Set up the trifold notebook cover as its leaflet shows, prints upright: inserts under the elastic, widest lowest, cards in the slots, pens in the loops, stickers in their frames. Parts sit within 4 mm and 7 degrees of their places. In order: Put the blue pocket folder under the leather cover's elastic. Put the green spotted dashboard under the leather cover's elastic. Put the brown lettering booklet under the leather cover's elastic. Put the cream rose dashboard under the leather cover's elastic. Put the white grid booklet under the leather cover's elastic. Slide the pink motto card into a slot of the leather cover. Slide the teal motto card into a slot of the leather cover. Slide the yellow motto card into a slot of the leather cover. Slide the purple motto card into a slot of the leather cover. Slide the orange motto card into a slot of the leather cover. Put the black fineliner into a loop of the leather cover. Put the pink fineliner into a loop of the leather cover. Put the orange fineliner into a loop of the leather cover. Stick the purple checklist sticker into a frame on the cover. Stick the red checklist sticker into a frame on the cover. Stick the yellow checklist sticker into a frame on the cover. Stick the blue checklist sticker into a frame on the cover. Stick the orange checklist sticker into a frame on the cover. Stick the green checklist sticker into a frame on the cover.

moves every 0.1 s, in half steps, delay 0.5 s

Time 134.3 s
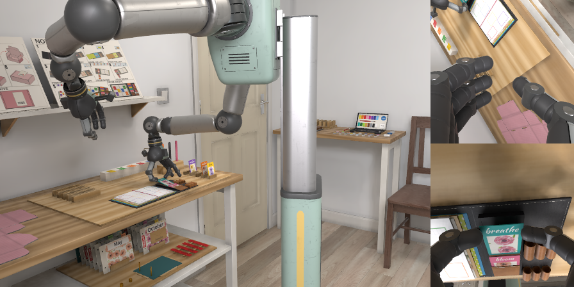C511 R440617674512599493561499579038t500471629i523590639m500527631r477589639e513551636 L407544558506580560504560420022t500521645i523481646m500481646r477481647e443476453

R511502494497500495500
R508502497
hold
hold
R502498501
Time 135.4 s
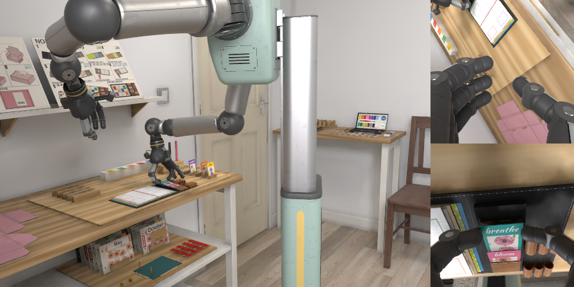C511 R444618671514599491561498579038t500471629i523590639m500527631r477589639e514552635 L407544558507580560504560420022t500521645i523481646m500481646r477481647e443476453

Rt500498500m500502500
Rt500497500i500506496m500503500r500505496
Rt500498500i500509494r500505496
Ri500510493r500506495
Ri500507494
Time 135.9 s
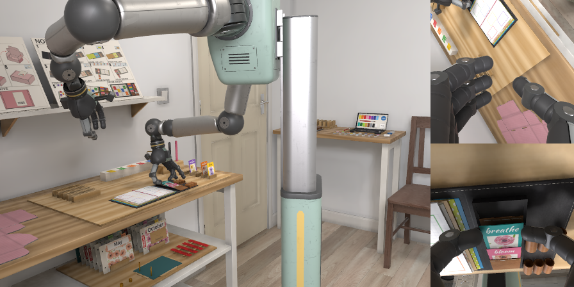C511 R445619670516598489561499579038t500471629i523590639m500527631r477589639e514552634 L407544558507580560504560420022t500521645i523481646m500481646r477481647e443476453

hold
R502498501i500502498r500512490
R499494504503500503500i500502498
R496488507505500507500t500503500i500504496m500498500r500509492
R492490509505500510500t500507500m500495500r500504496
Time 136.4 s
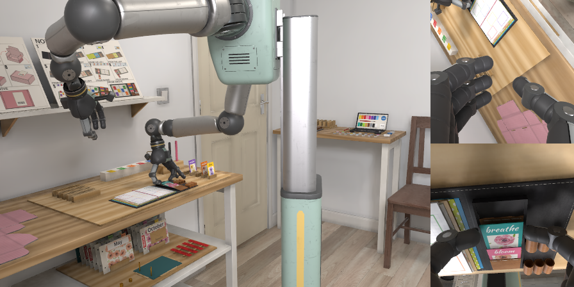C511 R445619670516598489561499579043t500469629i523599632m500530631r477592638e514552634 L407544558507580560504560420022t500521645i523481646m500481646r477481647e443476453

R490496512505500510500t500510500m500491500
R488500514503500508500t500512500m500489500
R490502512505502507500t500510500m500489500
R492506509503502505500m500495500
R500510503t500495499m500499499
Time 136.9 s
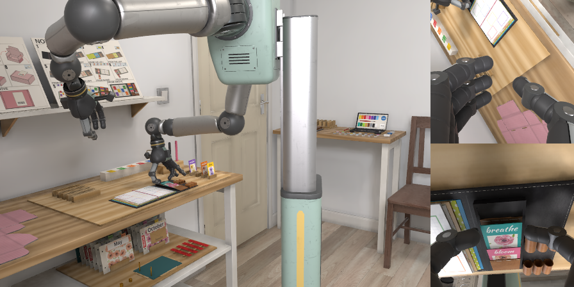C511 R444617672513599492561499579042t500469629i523598633m500529631r477600631e515552634 L407544558507580560504560420022t500521645i523481646m500481646r477481647e443476453

R510508495t500498498i500503498m500495498r500502498
R520506486t500499499i500505496m500498500r500504496
R524502481t500504500
R526500483t500503500i500502498m500498500r500504496
R519500487t500503499i500498502m500497498r500501499
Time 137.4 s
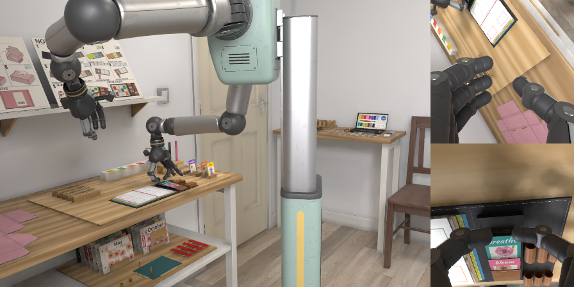C511 R440618674507600495562500579017t500482630i523598633m500517631r477598633e516552635 L407544558507580560504560420022t500521645i523481646m500481646r477481647e443476453

R512502492t500502499i500496504m500496498r500499501
R508502497t500502500i500503497m500502501r500502498
R508500497t500501501i500504497r500504496
hold
Rr500504497
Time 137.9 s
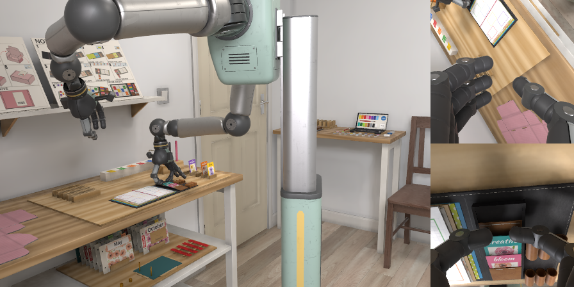C511 R445619670506600495562500579015t500482629i523601631m500514630r477598634e521553632 L407544558507580560504560420022t500521645i523481646m500481646r477481647e443476453

hold
hold
R504482501505500507500t500497500m500503500r500504496
R507464504509500513500t500493500i500502498m500507500r500504496
R512452505516500519500t500490500m500510500
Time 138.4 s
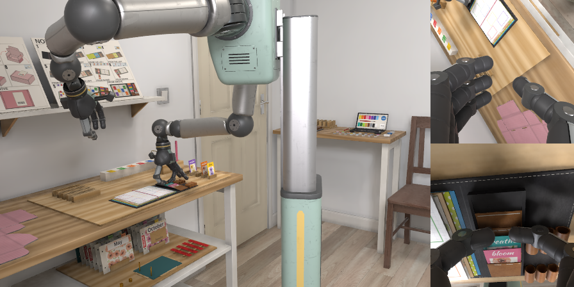C511 R447620669507600495562500579014t500483629i523602630m500515631r477596635e523553631 L407544558507580560504560420022t500521645i523481646m500481646r477481647e443476453

R515446507519500521500t500488500m500511500r500503498
R521442513520500525500t500488500m500511500
R525442517520500528500m500508500r500504496
R536452523520500528500
R546462526523500528500r500502498e615476547
